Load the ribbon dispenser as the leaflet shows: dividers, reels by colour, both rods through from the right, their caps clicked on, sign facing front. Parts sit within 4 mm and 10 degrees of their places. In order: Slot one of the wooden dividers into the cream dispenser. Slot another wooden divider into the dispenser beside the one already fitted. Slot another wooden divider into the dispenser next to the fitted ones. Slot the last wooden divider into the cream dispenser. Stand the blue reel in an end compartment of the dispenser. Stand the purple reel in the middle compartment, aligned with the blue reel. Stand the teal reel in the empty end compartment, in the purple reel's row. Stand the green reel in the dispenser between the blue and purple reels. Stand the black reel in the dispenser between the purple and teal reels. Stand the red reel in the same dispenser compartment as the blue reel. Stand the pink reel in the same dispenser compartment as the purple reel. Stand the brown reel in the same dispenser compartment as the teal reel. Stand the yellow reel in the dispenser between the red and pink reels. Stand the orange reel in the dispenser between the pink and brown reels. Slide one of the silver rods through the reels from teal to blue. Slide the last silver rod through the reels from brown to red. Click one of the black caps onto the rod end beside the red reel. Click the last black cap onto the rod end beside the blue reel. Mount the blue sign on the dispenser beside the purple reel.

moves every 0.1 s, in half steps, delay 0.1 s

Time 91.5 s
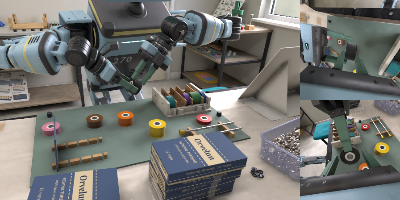C526 R487585447574561527535500406074e371561444 L492582449446582480577558528030e583544506

R483492480501510513500 L565506517510500470500
R491498472501516518500 L575506518513500467500
R496506467501520524500 L576506520513500465500e504460516
R496508465502522530500 L578508521514500463500
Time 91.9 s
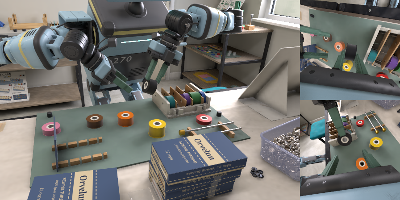C526 R484584441568571520524505403074e372558444 L509584453468594488588534533030e584536510

R494508463502522530500 L578506521514500463500
R496508462502524530500 L576506520513500465500
R496508462502524530500 L568506517511500469500
R494508463500522531500 L554506514510500476500
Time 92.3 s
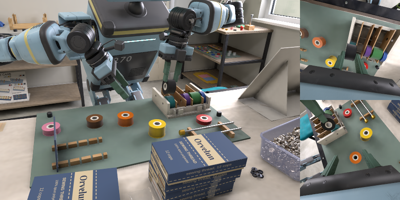C526 R483585433553584510505509401074e379555439 L525585458493600498594507535030e584531512

R494508463500522531500 L534510508506500483500e499488504
R494508463502524530500 L516518504503500492500e497494500
R494508463502524530500 L504518501
R496508462502524530500 L500510500
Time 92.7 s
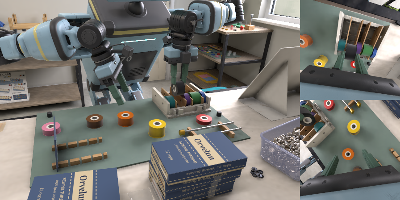C526 R482587426537593504488509401074e386553435 L530587459501600501594499535030e584529512

R496508462502522530500
R494506463500522531500 L500500500
R494506466502522530500
R496506467501522527500
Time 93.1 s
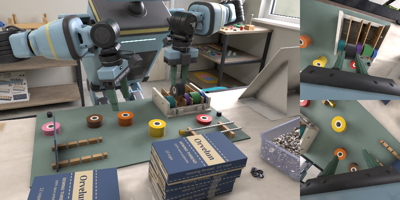C526 R481589417512599501467505406074e399549430 L530588459501600501594499535030e584530512

R496506473499518521500
R497504483500510514500
R500502492500504508500
R500500497500502503500
